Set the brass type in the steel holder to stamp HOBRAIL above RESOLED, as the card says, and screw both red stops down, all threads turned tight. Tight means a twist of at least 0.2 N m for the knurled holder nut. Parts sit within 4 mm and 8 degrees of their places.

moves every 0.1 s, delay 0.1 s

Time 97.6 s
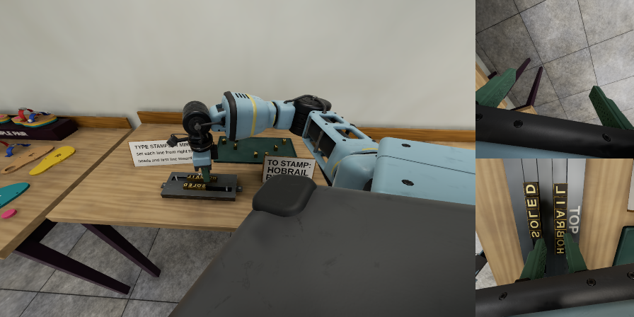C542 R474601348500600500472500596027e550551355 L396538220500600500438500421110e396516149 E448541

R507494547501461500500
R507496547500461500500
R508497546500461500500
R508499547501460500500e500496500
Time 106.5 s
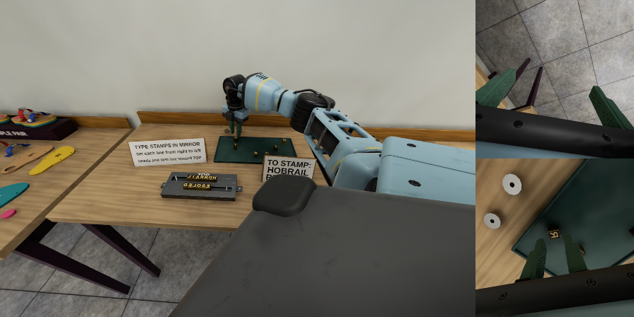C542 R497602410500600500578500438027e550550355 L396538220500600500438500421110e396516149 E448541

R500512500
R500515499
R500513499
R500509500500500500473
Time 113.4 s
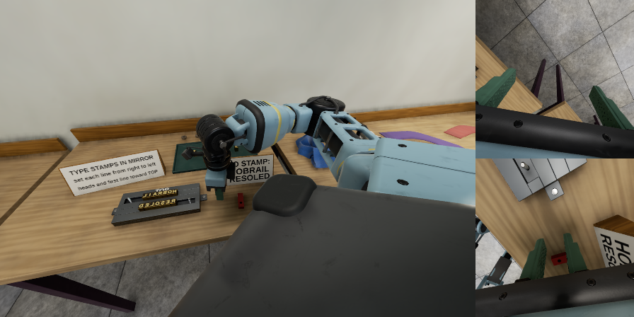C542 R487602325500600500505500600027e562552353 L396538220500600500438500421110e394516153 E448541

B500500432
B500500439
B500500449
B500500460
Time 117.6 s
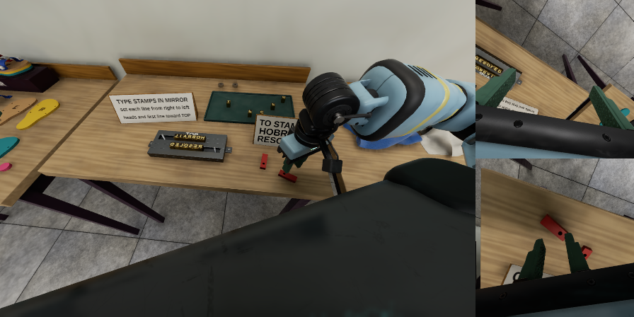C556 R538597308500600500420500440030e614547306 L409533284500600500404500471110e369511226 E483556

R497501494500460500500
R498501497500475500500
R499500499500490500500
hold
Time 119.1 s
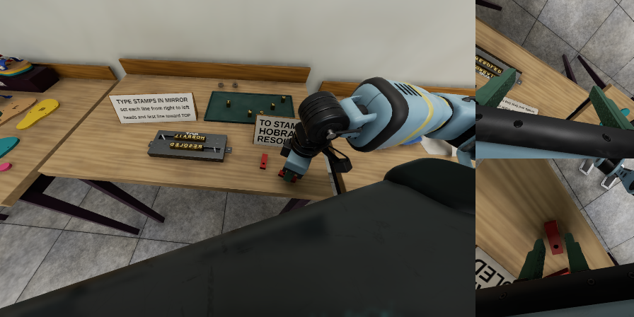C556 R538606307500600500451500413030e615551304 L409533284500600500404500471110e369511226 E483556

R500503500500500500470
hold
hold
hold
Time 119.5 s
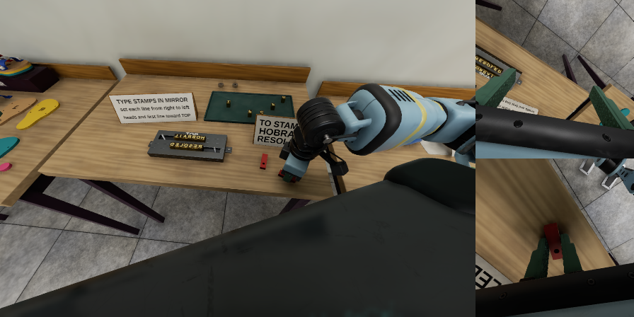C556 R538608307500600500451500413018e615552304 L409533284500600500404500471110e369511226 E483556

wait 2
R500499500
R500494500
R500487500
R500477500
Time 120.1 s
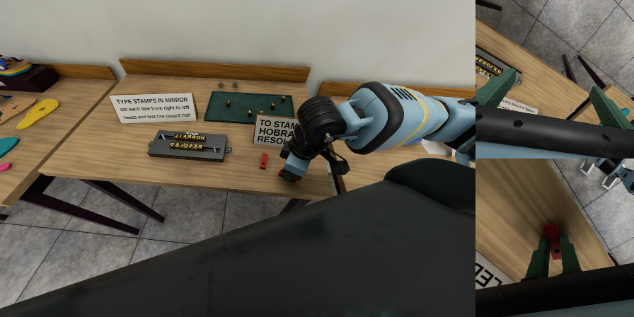C556 R538605307500600500451500413017e615551305 L409533284500600500404500471110e369511226 E483556

R499472500500502500500e499485503
R494477503500509500500
R486485505500518500500
R474491510499532500500
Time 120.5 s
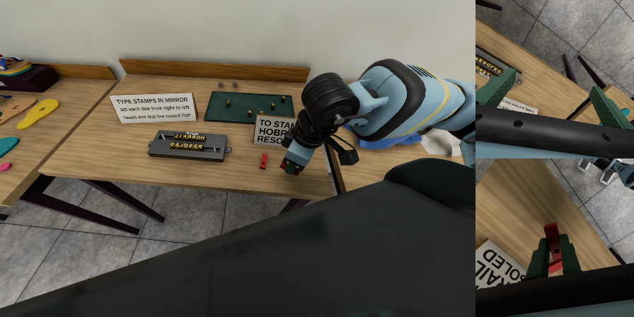C556 R535595308500600500439500421017e612546308 L409533284500600500404500471110e369511226 E483556

R465494513499545500500
R460494515500551500500e461498522
R460494515500552500500e461496519
R459495515500553501500e461498517
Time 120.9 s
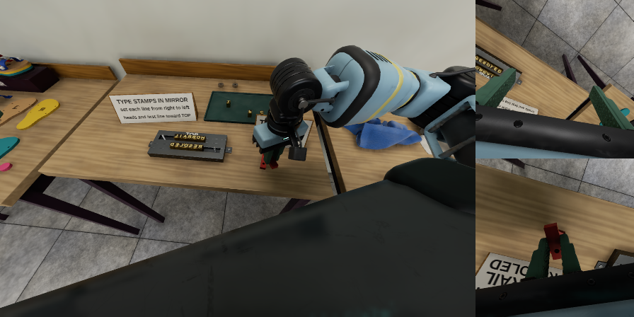C556 R519593314501600500402501481017e595546317 L409534284500600500404500471110e369511226 E483556

R460498515500553501500e461501514
R460499515500553500500e461501511
R460501515500554500500e461501508
R460505515500554501500e461503506
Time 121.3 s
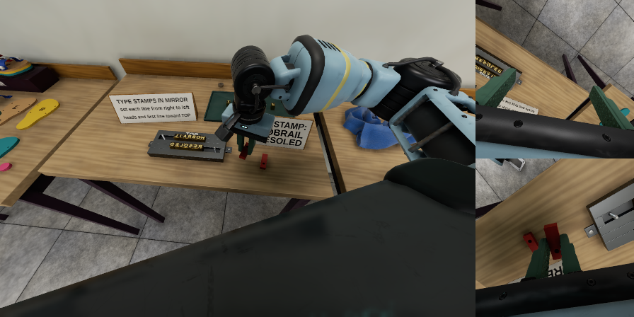C556 R501592321501600500418501558017e577546322 L409534284500600500404500471110e369511226 E483556

R460506515500553501500e462502505
R460506515500552500500
R462506514500550500500
R470506511500540501500
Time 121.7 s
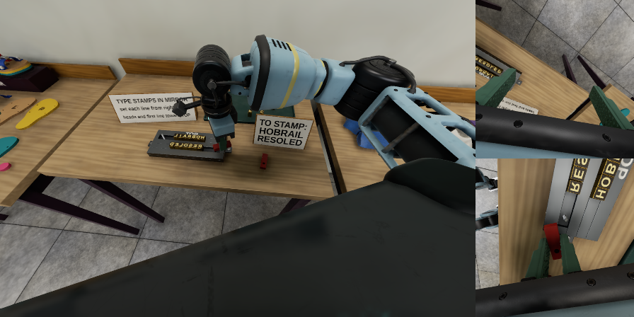C556 R484594327501600500483500599017e560547323 L410533284500600500404500471110e369510226 E483556

R480507508500527501500
R490505505500515500500
R498503501
hold
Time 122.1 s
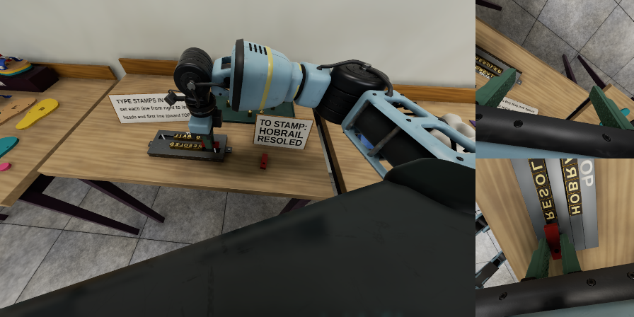C556 R478596329500600500509500600017e554548322 L410533284500600500404500471110e369511226 E483556

hold
R500500500
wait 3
R501501500
R501503500
R500505500
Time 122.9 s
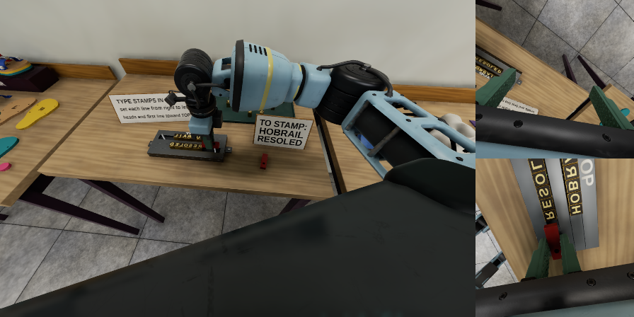C556 R479597329500600500509500600017e555548322 L409533284500600500404500471110e369511226 E483556

R500506500
R500506500
R500506500
R501506500
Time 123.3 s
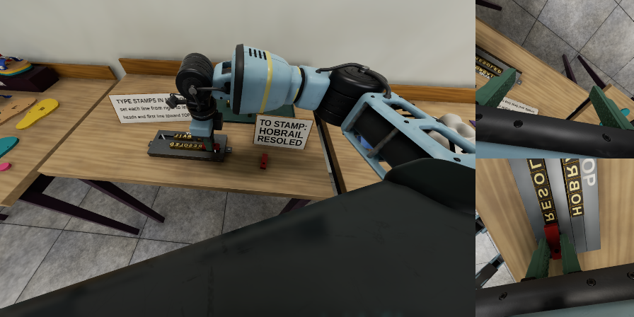C556 R478599329500600500509500600017e555550322 L409533284500600500404500471110e369511226 E483556

hold
hold
R501500500500500500500
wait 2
R501502500
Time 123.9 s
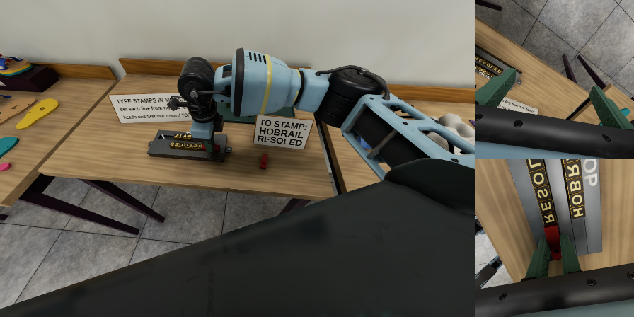C556 R478600329500600500509500600017e555550322 L410533284500600500404500471110e369511226 E483556

R501503500
R500506500
R500508500
R500507500
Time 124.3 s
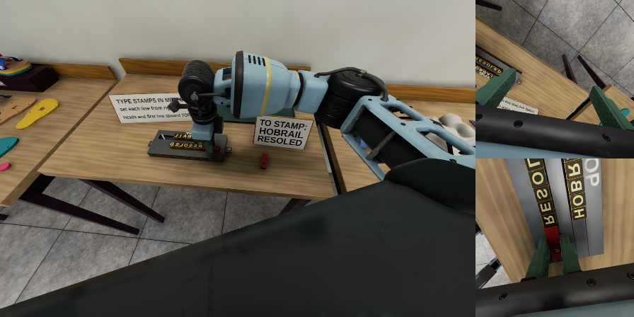C556 R478603329500600500509500600017e555551322 L409533284500600500404500471110e369511226 E483556

R500504499
hold
hold
R500502500500500500510
hold
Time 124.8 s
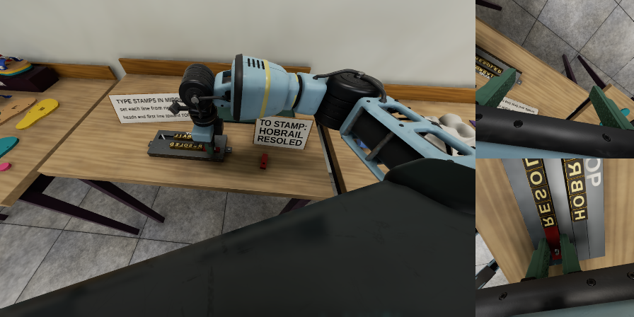C556 R478603329500600500509500600017e555552322 L410533284500600500404500471110e369511226 E483556

R500502499
hold
R500497498499499500503
R500489498
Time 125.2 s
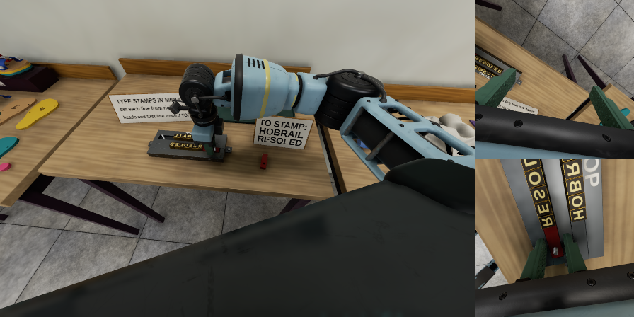C556 R478603330500600500509500600029e555552322 L409533284500600500404500471110e369511226 E483556

R506481499500494500500
R517481497501484500500
R531485494501470500500
R544489491500457500500
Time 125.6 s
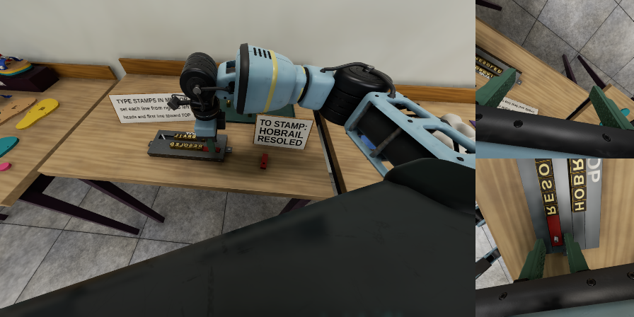C556 R484596328500600501491499600029e562548323 L410533284500600500404500471110e369511226 E483556

R552493490500450500500
R554498489500448500500
R552504489500449500500
R550508490500451499500
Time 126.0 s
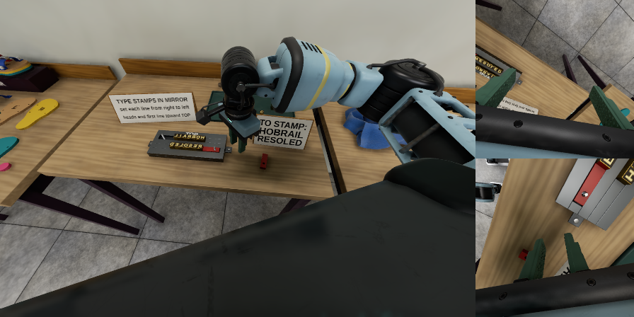C556 R506594324499600500426499567029e585547320 L409533284500600500404500471110e369511226 E483556

R540508492500461499500
R524506495500476499500e523498491
R510503498500489500500
hold
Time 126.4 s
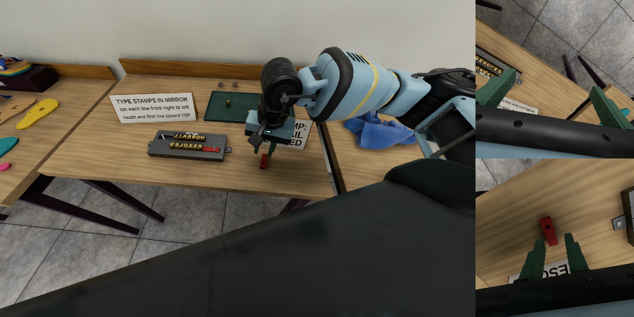C556 R520597321500600500403500524029e597547316 L409533284500600500404500471110e369511226 E483556

hold
R500500500
hold
R501502500
R502506499
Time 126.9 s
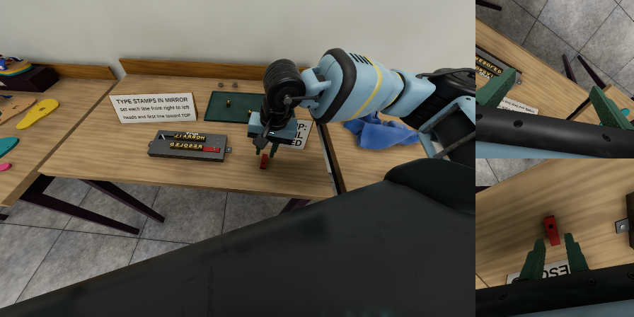C556 R520598321500600500403500523029e597548316 L409533284500600500404500471110e369511226 E483556

R502512499
R502518500
R501520500
R500518500500499500500
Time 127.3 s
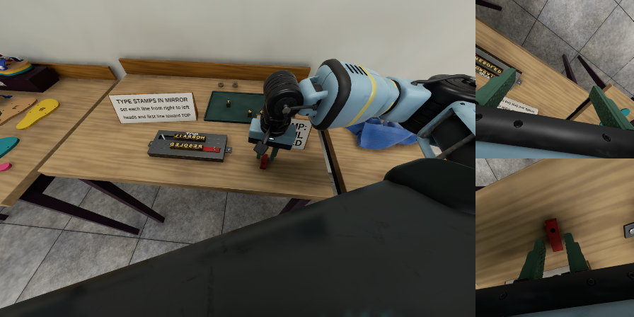C556 R521604321500600500403500523029e598551315 L409533284500600500404500471110e369511226 E483556

R500512500
R500505500500500500500
hold
hold
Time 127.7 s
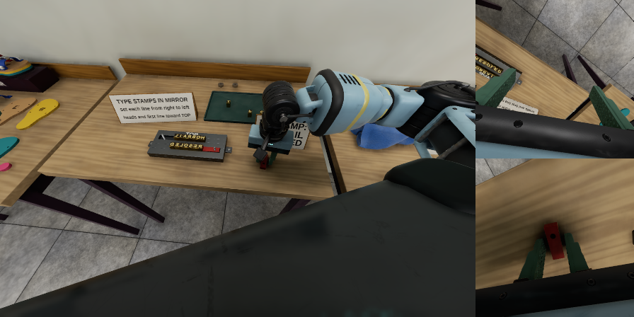C556 R521608321500600500403500522029e598552315 L409533284500600500404500471110e369511226 E483556

R500500500500500500471
hold
hold
hold
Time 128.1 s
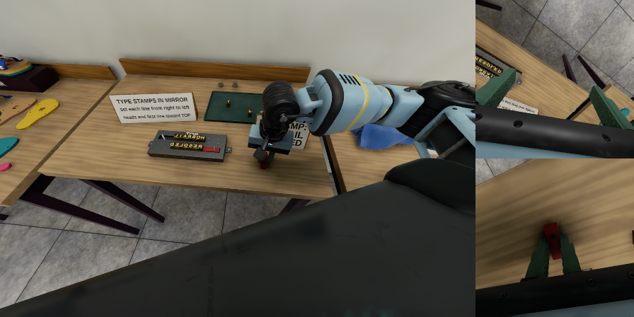C556 R521608321500600500403500522017e598553315 L409533284500600500404500471110e369511226 E483556

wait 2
R500499500
R500494500
R500487500
R500478500
R500472500
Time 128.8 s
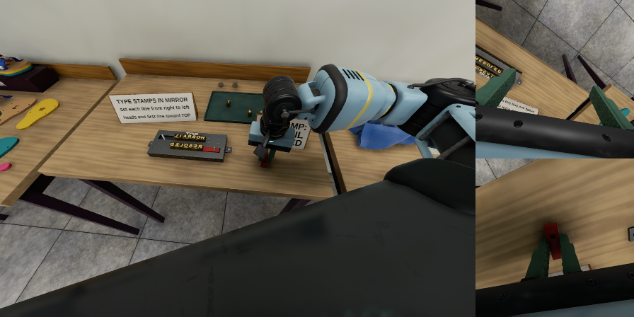C556 R521602321500600500403500522017e598550315 L409533284500600500404500471110e369511226 E483556

R500477500
R500487500
R500495500
hold
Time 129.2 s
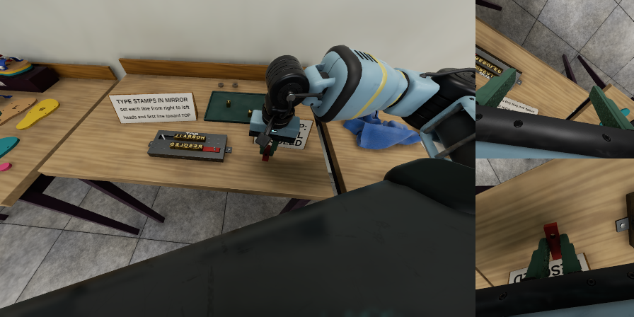C556 R521595321500600500403500522017e598547315 L409533284500600500404500471110e369511226 E483556

hold
hold
R509499491
R518499482
R521499479e521495489
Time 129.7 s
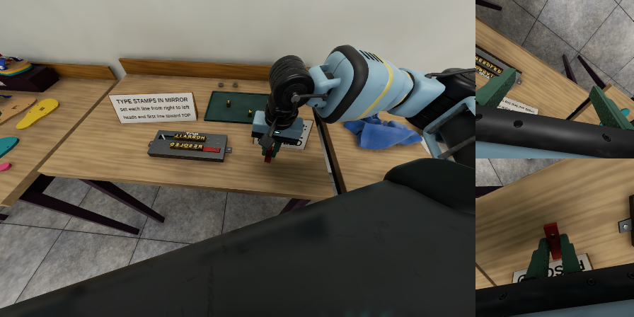C556 R525595317500600500403500522017e602547313 L409533284500600500404500471110e369511226 E483556

R518499482
R510500489
hold
R500500500
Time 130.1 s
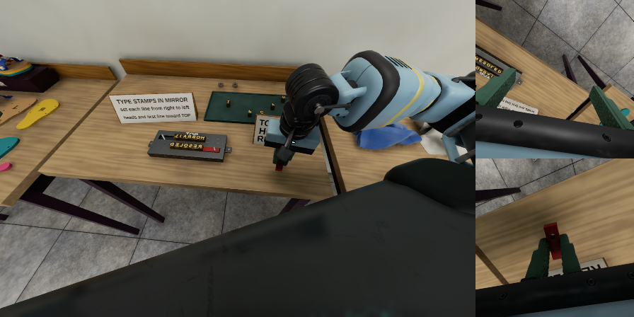C556 R530595312500600500403500522017e607546311 L409533284500600500404500471110e369511226 E483556

hold
B500500501
B504498509
B512496523
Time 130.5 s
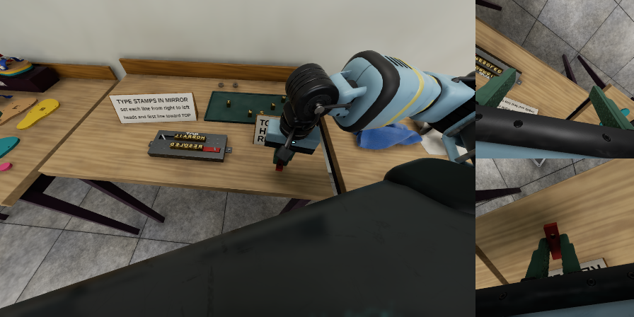C556 R530595312500600500403500522017e607546311 L409533284500600500404500471110e369511226 E483556

B520494540
B527492553
B532490563
B535490567
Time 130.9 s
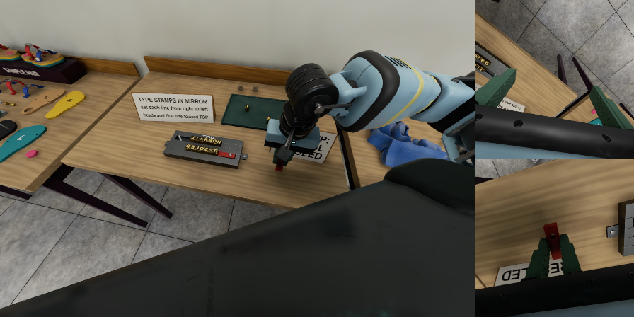C556 R530595312500600500403500522017e607546311 L409533284500600500404500471110e369511226 E483556

B534490567
B531491562
B527492555
B521494542
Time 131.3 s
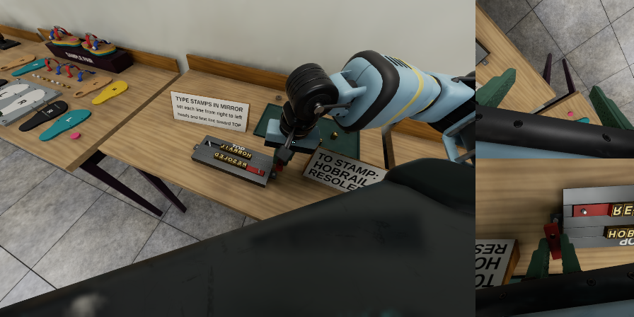C556 R530595312500600500403500522017e607546310 L409534284500600500404500471110e369511225 E483556

B514496528
hold
hold
hold
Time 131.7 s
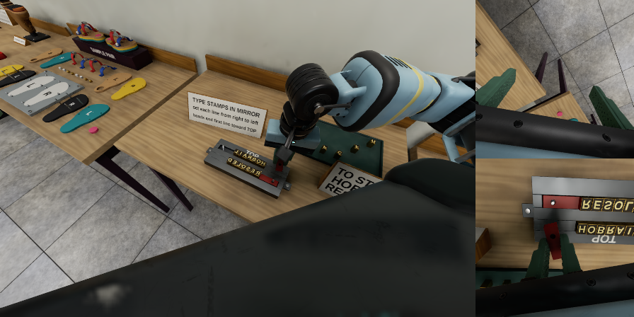C556 R530595312500600500403500522017e607546311 L409534284500600500404500471110e369511226 E483556

hold
hold
hold
hold
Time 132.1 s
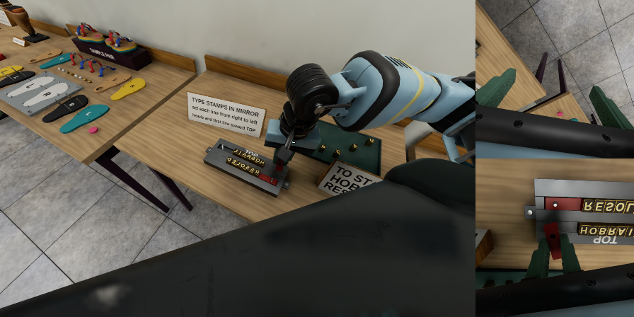C556 R530595312500600500403500522017e607546311 L409534284500600500404500471110e369511226 E483556

hold
R493498503500509500500
R485496507500520500500
R474494512500534500500
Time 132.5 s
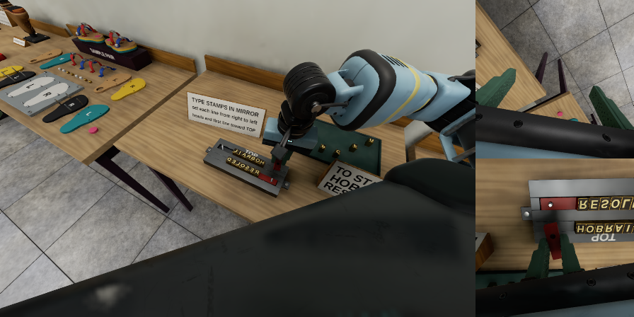C556 R527594313500600500407500536017e603546313 L409533284500600500404500471110e369511226 E483556

R465493515499545500500
R460494517499551500500e461497517
R460496518500552500500e462496514
R460500518500553500500e460499512
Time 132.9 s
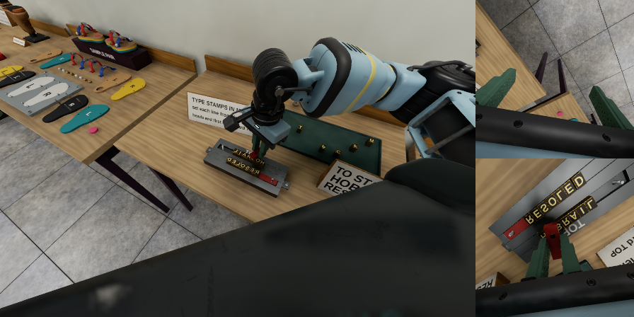C556 R511592320500600499454501589017e587546320 L409534284500600500404500471110e369511226 E483556

R460504518500554500500
R462508517500552500500
R465508515501547501500
R475509511501534501500
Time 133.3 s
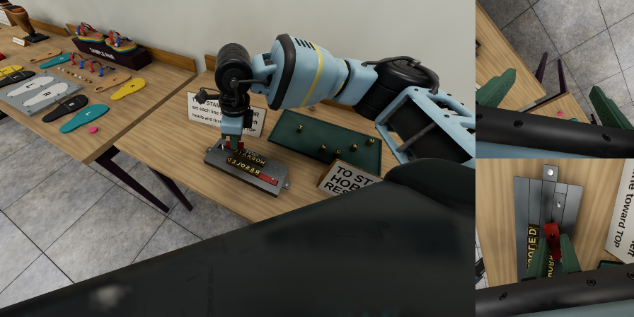C556 R494594328500600500529500596017e570547323 L409533284500600500404500471110e369511226 E483556

R486508506500520501500
R494505503500509500500
R498502501
R500501500
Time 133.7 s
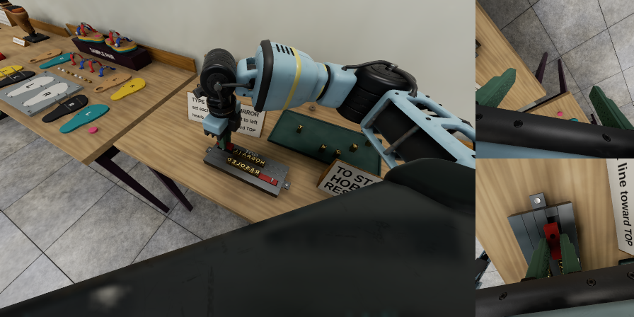C556 R490597330500600500547500588017e566548323 L409533284500600500404500471110e369511226 E483556

hold
hold
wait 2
R501500501
R501500502500501500500
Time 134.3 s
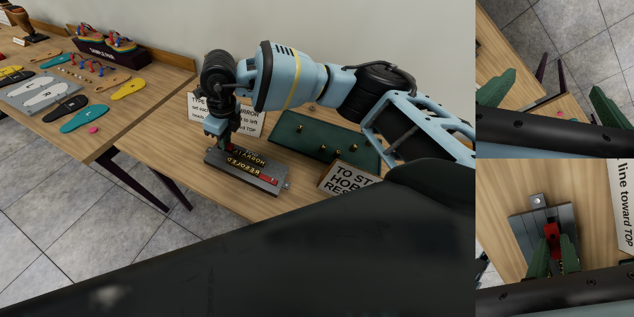C556 R490597330500600500546500589017e566548323 L409533284500600500404500471110e369511226 E483556

hold
R500502501
R500504500
R500505500
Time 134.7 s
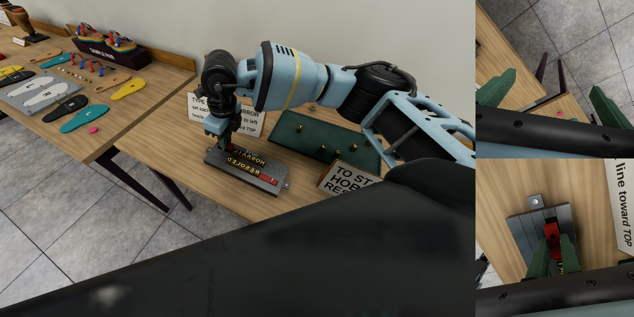C556 R490598330500600500547500588017e567549323 L409533284500600500404500471110e369511226 E483556

R500506500
R500506500
R500505500
hold
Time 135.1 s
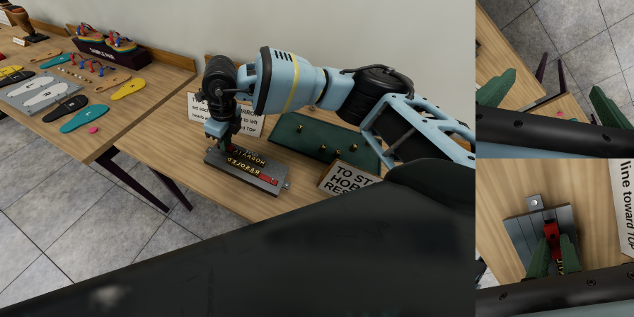C556 R490600330500600500547500588017e567550323 L409533284500600500404500471110e369511226 E483556

R500501500
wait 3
R500501500
R500503500
R500506500
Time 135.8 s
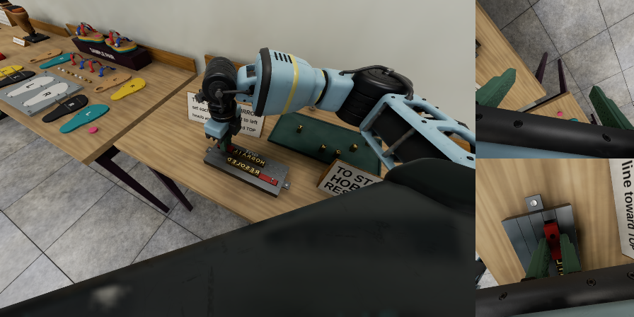C556 R490601330500600500547500588017e567550322 L409533284500600500404500471110e369511226 E483556

R500508500
R500507500
R500505500
hold
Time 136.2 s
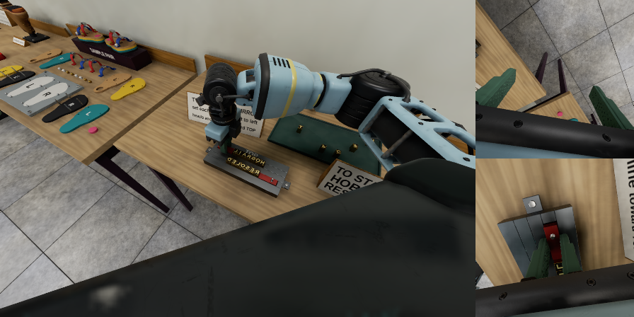C556 R490603330500600500547500588017e567552322 L409533284500600500404500471110e369511226 E483556

hold
hold
R500502500500500500510
hold
hold
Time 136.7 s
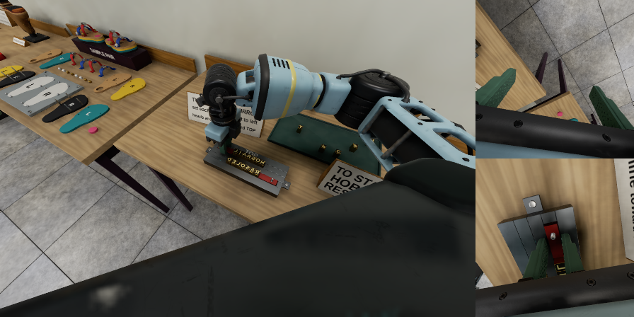C556 R490603330500600500547499588027e566552323 L409533284500600500404500471110e369511226 E483556

R501502501
R501497501500500500510
R501489500
R506483501
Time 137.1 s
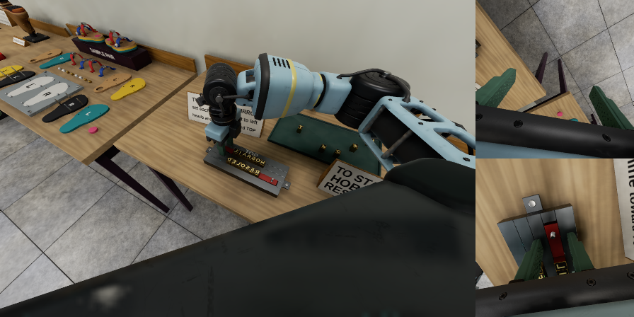C556 R491601330500600500547500588037e567551322 L409533284500600500404500471110e369511226 E483556

R517485503
R531490505
R545493506
R554495505e553495489
